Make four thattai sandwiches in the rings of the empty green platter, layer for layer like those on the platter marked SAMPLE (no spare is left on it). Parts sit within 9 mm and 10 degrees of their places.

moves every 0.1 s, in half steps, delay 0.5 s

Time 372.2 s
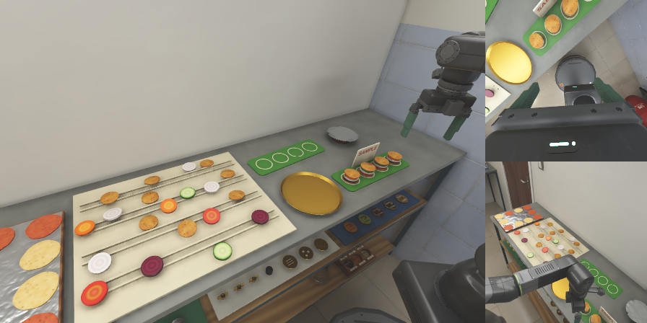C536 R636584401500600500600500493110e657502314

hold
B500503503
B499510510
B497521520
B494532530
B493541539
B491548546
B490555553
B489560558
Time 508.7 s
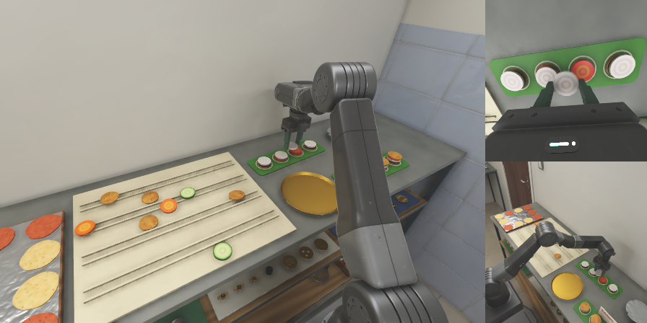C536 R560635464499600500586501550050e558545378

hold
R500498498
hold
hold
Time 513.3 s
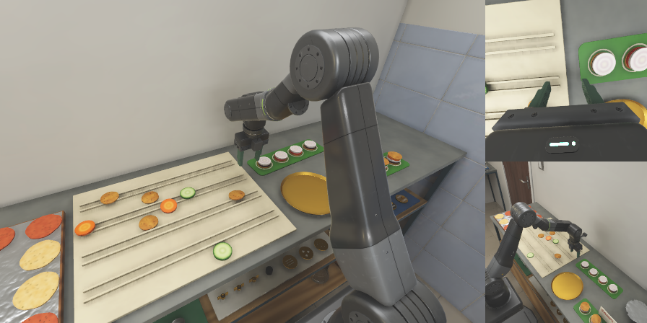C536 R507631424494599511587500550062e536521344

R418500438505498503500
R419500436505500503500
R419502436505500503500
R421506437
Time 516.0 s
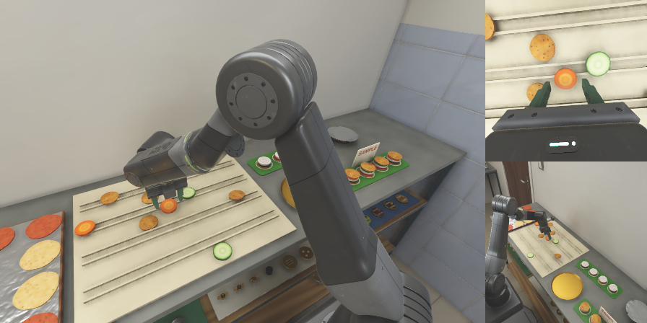C536 R449639380488597520587500550062e512524323

R502500500500500500497
hold
R502498500500500500497
hold
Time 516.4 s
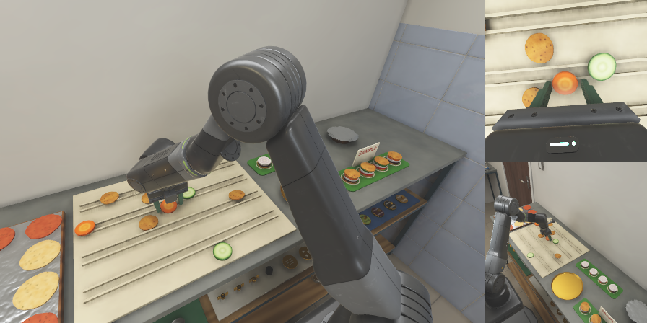C536 R449644381488597520587500550056e509527324

R502498500500500500497
R504492497
R504482497
R508468501
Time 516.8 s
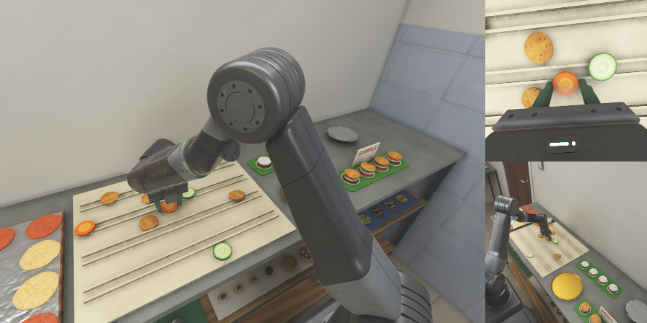C536 R449644381489597520587500550051e509527324

R515458508498500500497
R536456523496500499500
R557460540
R573470553498500498500
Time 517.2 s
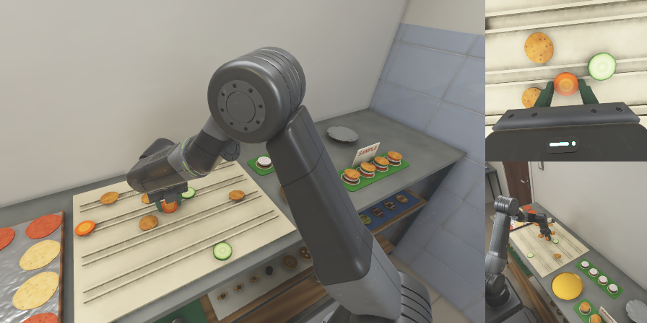C536 R449642381489597520587500550049e510526324

R582480558496500499500
R586490561496500499500
R588496561497500496500
R588498561497500496500
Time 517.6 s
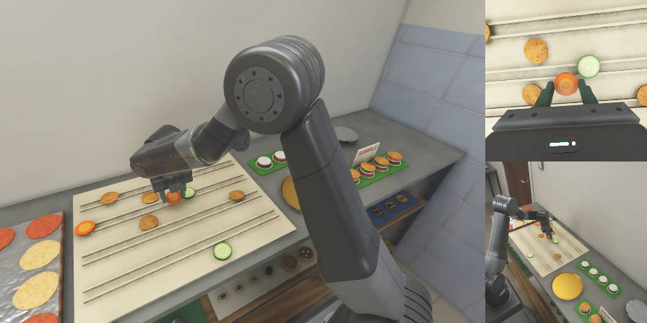C536 R456634386489598518587500550048e517522325

R586498561498500498500
R586498561498500498500
R586498561497500496500
R586498561495500497500
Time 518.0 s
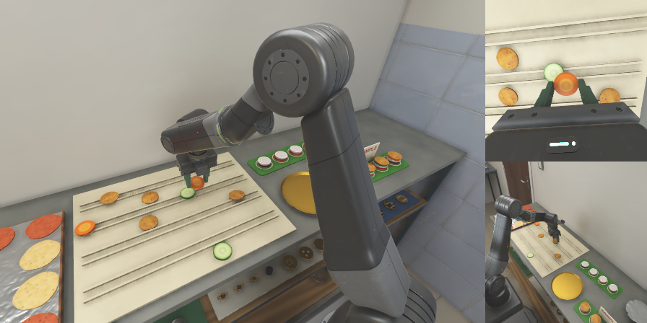C536 R474632400491598515586500550048e525520331

R586498561
R586500561498500498500
R584498560497500496500
R586498560497500496500
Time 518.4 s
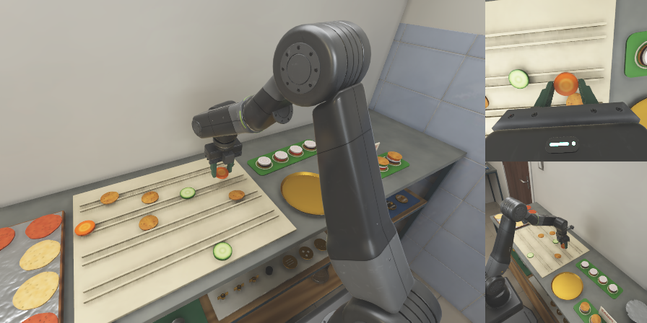C536 R493631413492599513586500550048e532520339

R586500561497500496500
R586500561498500498500
R584498562498500498500
R586498560497502496500
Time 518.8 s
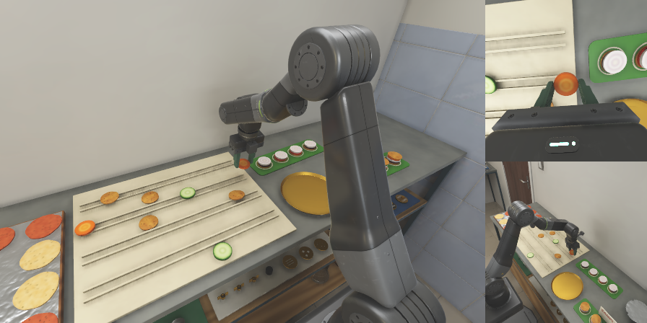C536 R511631427494599510586500551048e539522347

R584500560495502497500
R584498562
R584498562498500498500
R584498560497500496500
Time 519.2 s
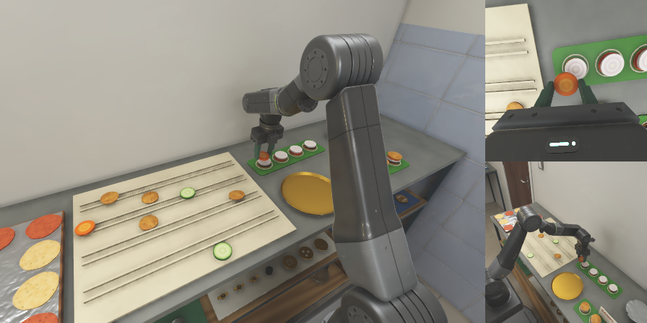C536 R530631441495600508586501551048e546527357

R584500560497500496500
R584502560497500496500
R584504560498500498500
R580508556498500498500
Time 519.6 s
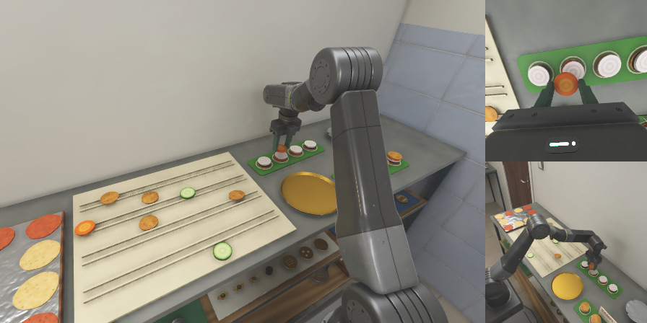C536 R549631455496600505587501550048e553534368

R575512551497500496500
R559516541
R545518531500500498500
R527512518
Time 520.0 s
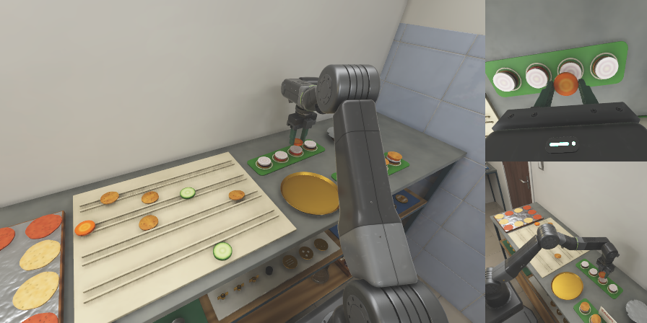C536 R567632469498600502586501550048e561546379

R513508508500500500500
R504502501
hold
hold
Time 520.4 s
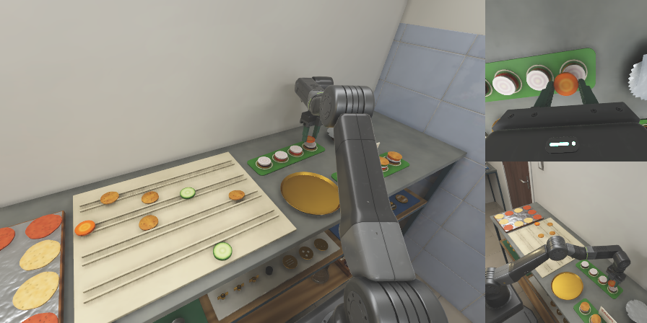C536 R581636479500600500586500550048e567559388

hold
hold
hold
R495498497
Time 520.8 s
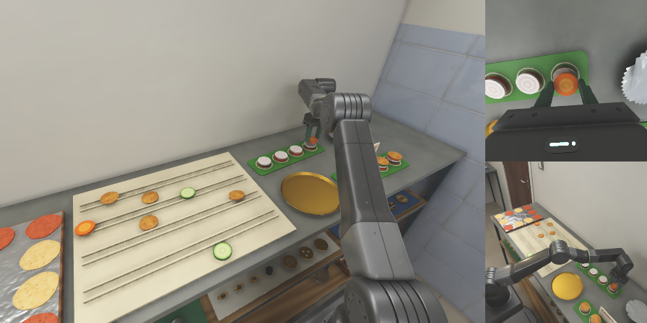C536 R583637480500600500586500550048e568562390

R495498495
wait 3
R498508500
R498518500
R498518498
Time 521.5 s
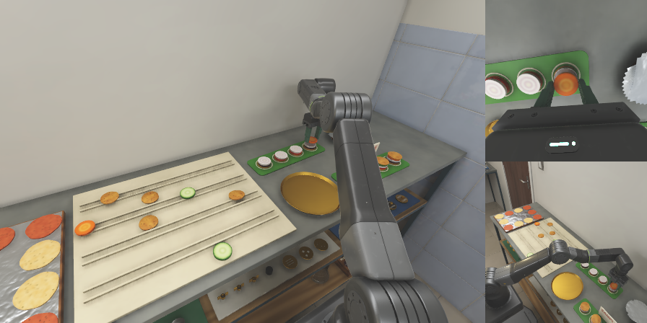C536 R582637480500600500586500550048e568562390

R500510498500500500515
hold
hold
R499498496
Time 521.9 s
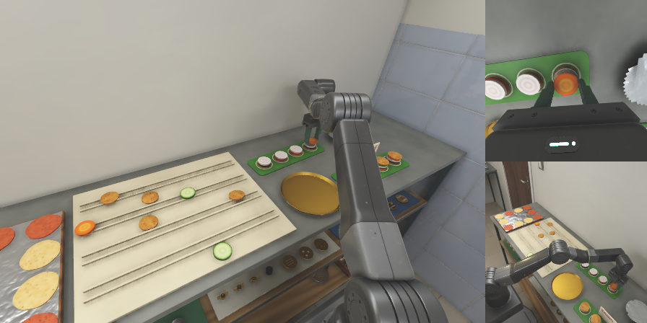C536 R582639480500600500586500550048e568562390

hold
hold
hold
hold
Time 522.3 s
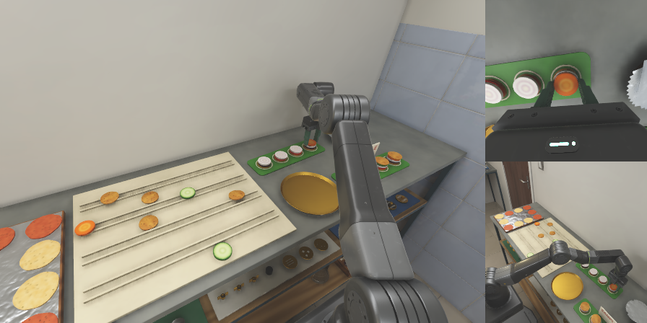C536 R582641480500600500586500550048e568564391

R500488498
R497478494
R489468481
R478462465
R463464443
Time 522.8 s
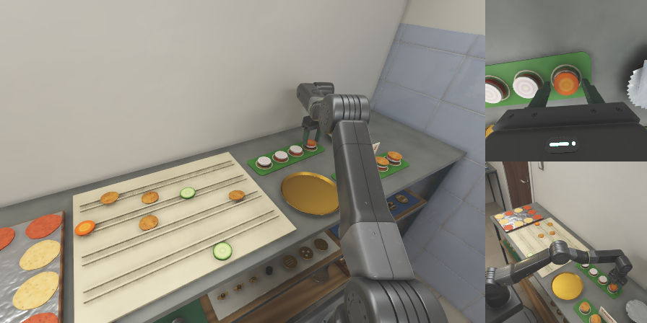C536 R582641480500600500586500550063e568563390

R452474424
R444482412
R441490408
R441494408
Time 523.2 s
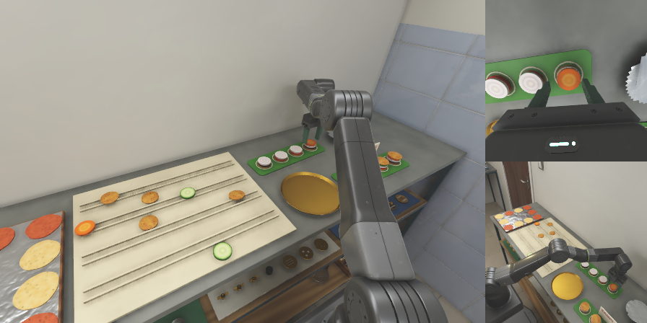C536 R580635477500600500586500550063e567557387

R441496408
R441498406
R441498406
R441498408
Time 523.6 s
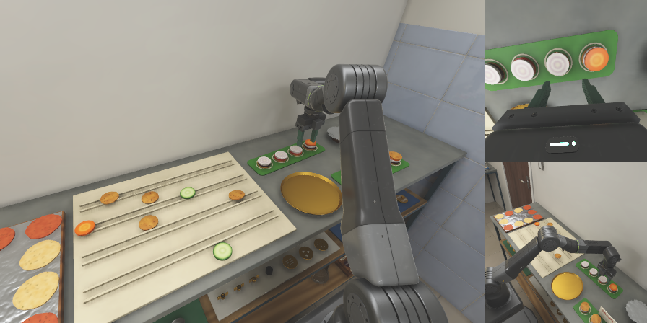C536 R568632459500600500586500550063e561538373

R441498408
R441498408
R441498408
R441498408
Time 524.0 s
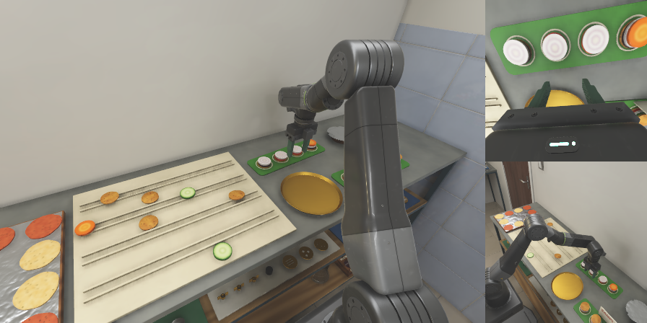C536 R556632439500600500586500550063e556526359

R441498408
R441498408
R441498408
R441498408
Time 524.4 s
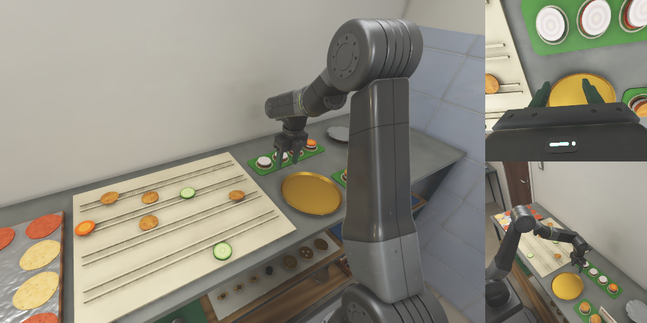C536 R543632419500600500587500550063e552517345

R441498408
R441498408
R443500408
R443500408
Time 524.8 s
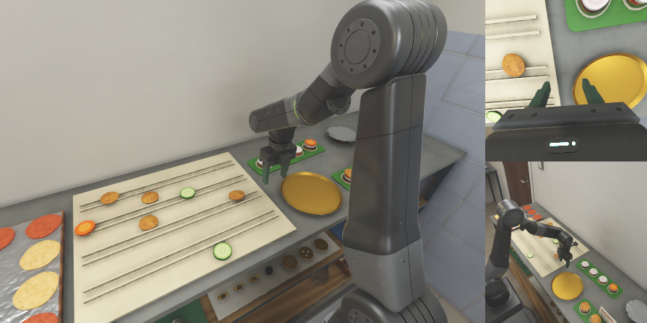C536 R530631399500600500586500550063e549512332

R442500410
R442504410
R443508410
R444514416
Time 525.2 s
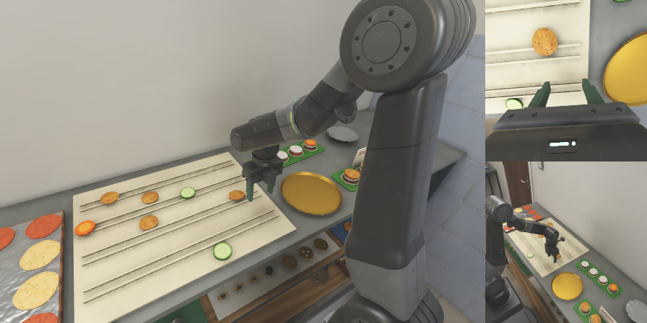C536 R517631379500600500586500550063e547508320

R450520423
R460524437
R471524454
R482518472
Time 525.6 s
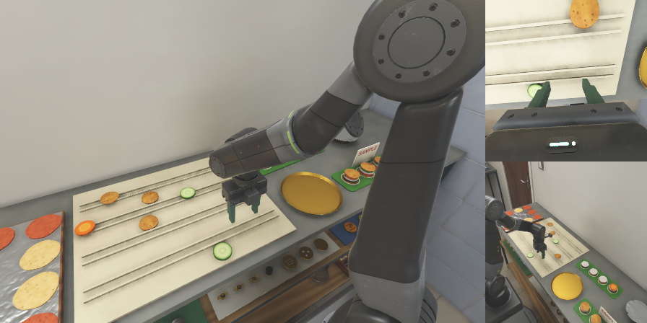C536 R504632359500600500586499550063e545506310

R492512487
R497506494
hold
hold
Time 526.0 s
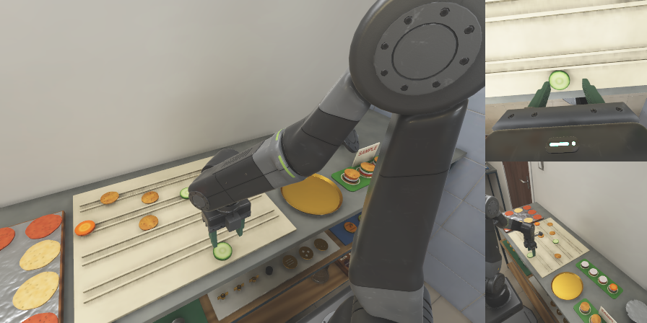C536 R495637345500600500586500550063e540507307

hold
hold
R502498502
R503500504
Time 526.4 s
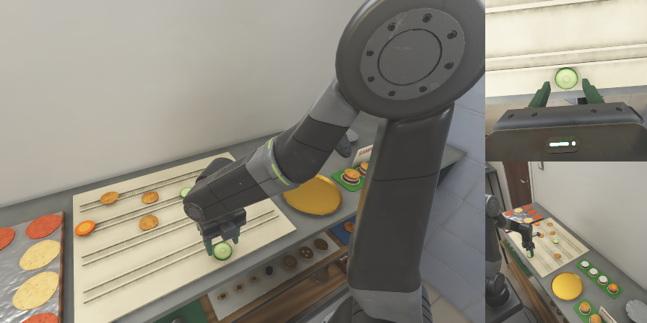C536 R494639343500600500586500550063e538508307

hold
R502500502
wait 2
R502516498500500500497
R504530497
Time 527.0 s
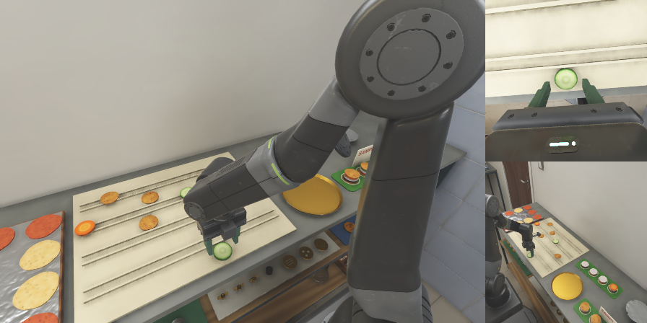C536 R494639344500600500586500550063e538508307

R502528498
R502518500500500500497
R502510500
R502504500500500500497
hold
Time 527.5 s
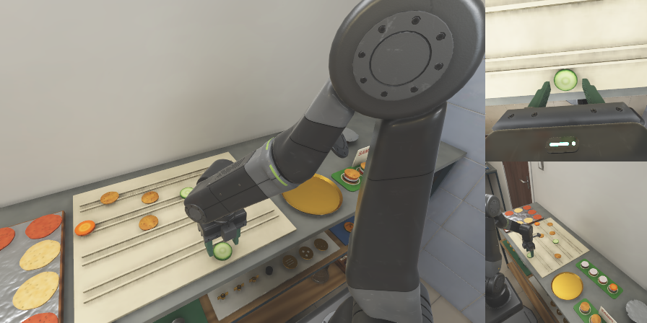C536 R494643343500600500586500550060e535509308

R502498500500500502497
hold
R502498500500500500497
hold
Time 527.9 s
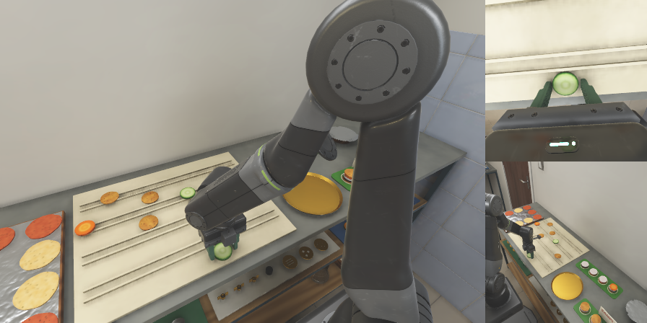C536 R494645343500600500586500550054e533510309

R500498500
R500492500
R502484502500500500497
R505470503
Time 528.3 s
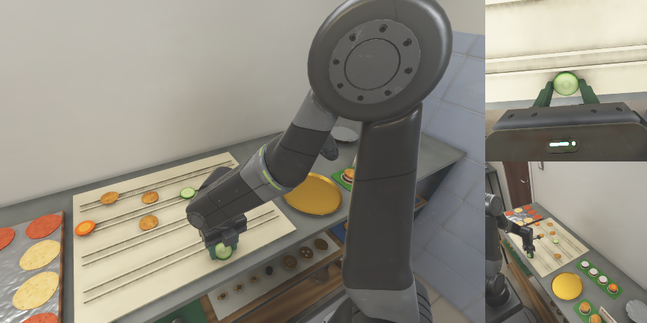C536 R495645343500600500586500550051e533510309

R508458511
R521454531
R533458556
R544468576
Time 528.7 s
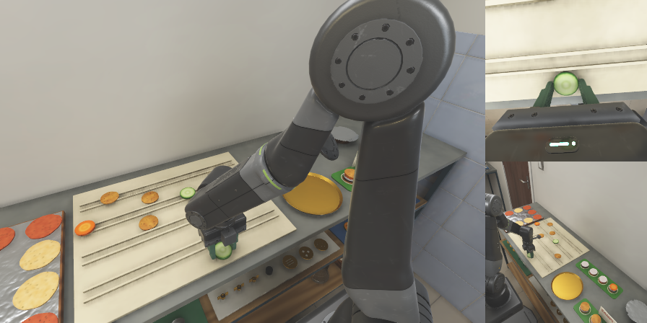C536 R494644343500600500586500550050e535509308

R550478587
R553488591
R555496593
R555498593
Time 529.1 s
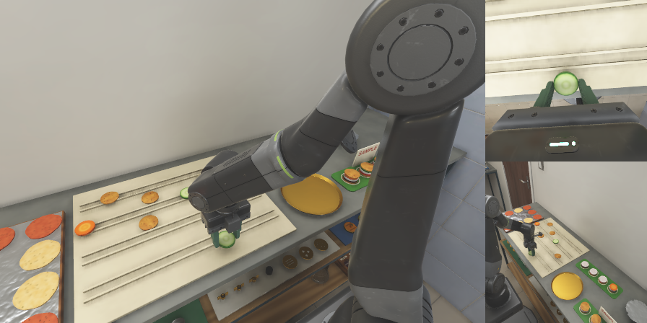C536 R498635350500600500586500550049e543507308

R553500593
R553500593
R555500593
R553500593
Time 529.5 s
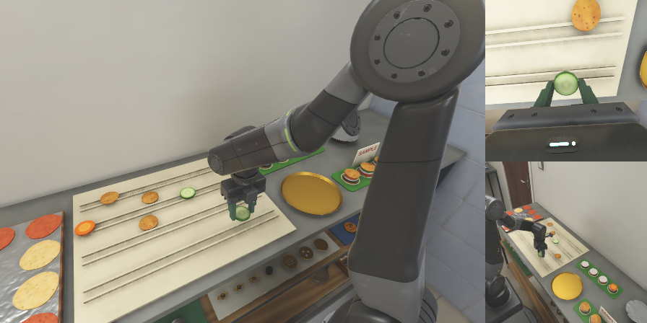C536 R509631370500600499586501550049e546507316

R553500591
R553500591
R553500591
R553500591
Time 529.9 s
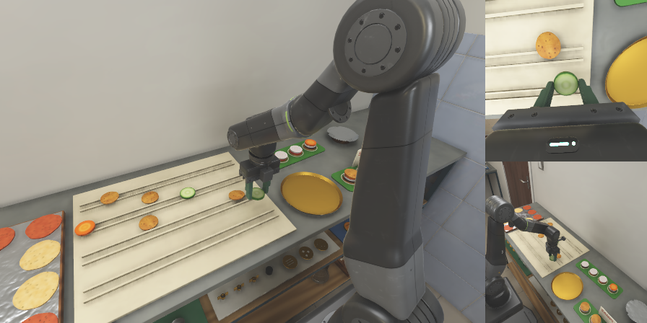C536 R521631390500600499586501550049e546510327

R555498591
R555498591
R553500591
R552500589
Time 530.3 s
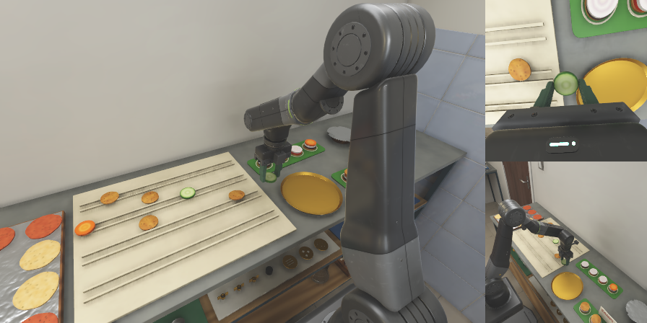C536 R532632411500600499586501550049e548515340

R552500589
R552500589
R552504589
R550510585
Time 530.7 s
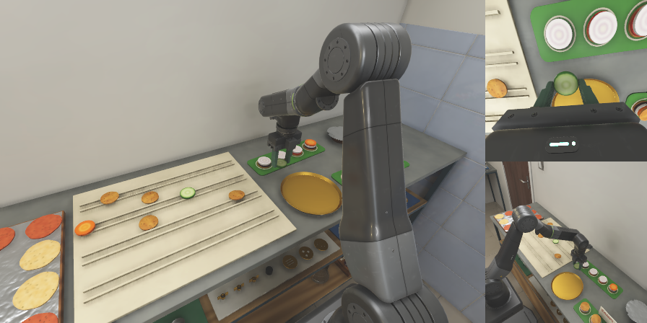C536 R544632431500600499586501550049e551523354

R545514580
R536516563
R527516546
R516512528
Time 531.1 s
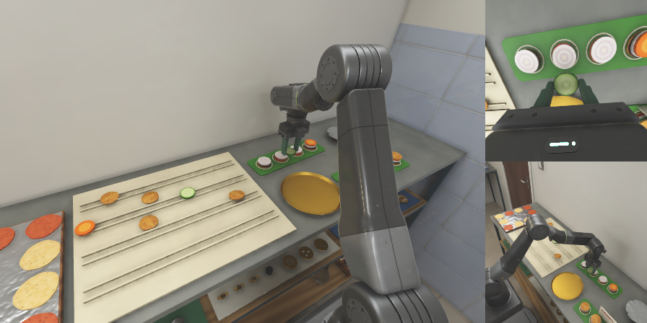C536 R554632449500600499586501550049e554531364

R508508515
hold
R500498498502500500500
hold
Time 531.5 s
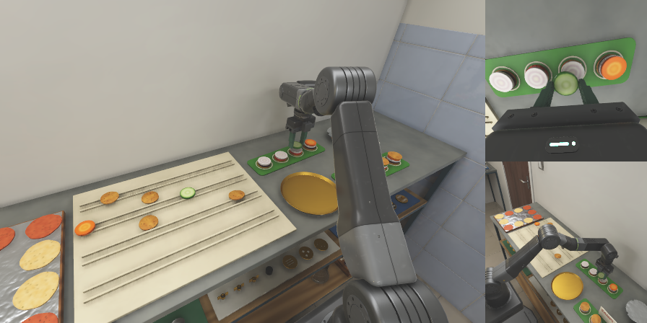C536 R564636466500600499586501550049e559546379

hold
hold
hold
R497498496
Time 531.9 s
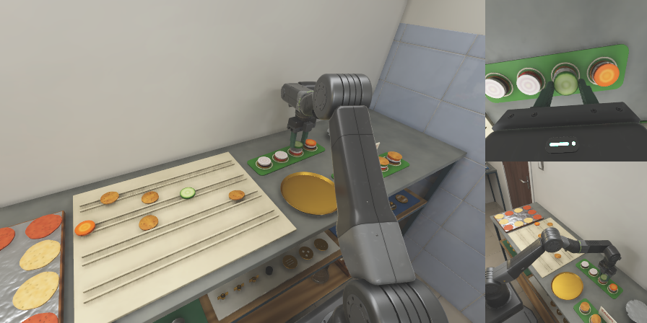C536 R565637468500600500586500550049e559548381

hold
R497496496
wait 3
R501510496
R501520496
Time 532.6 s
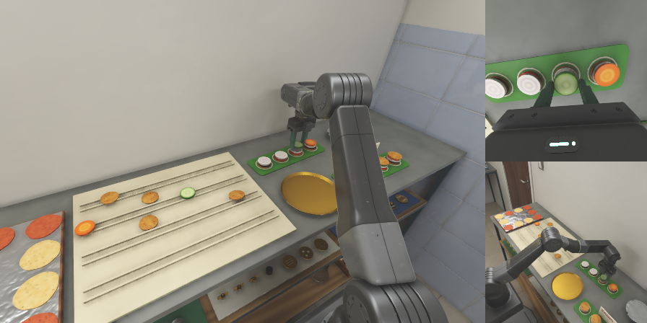C536 R564637468500600500586500550049e559548381

R500518498
R500510498500500500515
hold
hold
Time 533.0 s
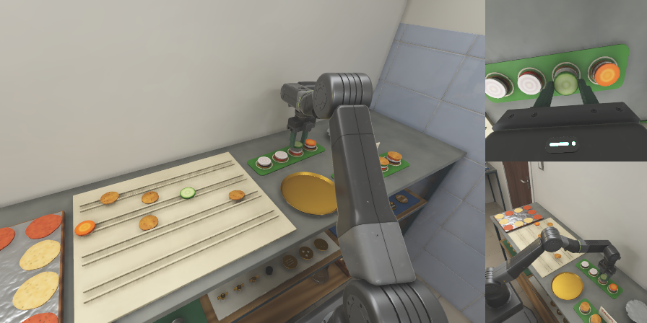C536 R564638468500600500586500550049e559548381

hold
hold
hold
R500490498
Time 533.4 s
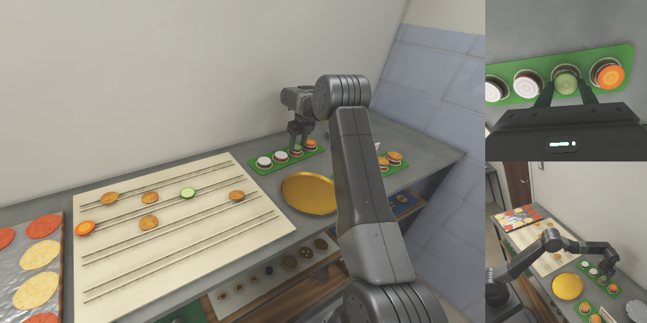C536 R565641468500600500586500550052e559549381

R497480496
R484468486
R468460475
R445464460
R427474449
R416484440
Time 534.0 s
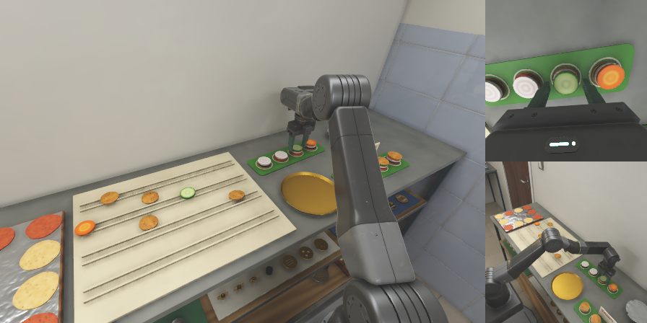C536 R565640468500600500586500550064e559548381

R411490437
R411496437
R411498437
R411498437
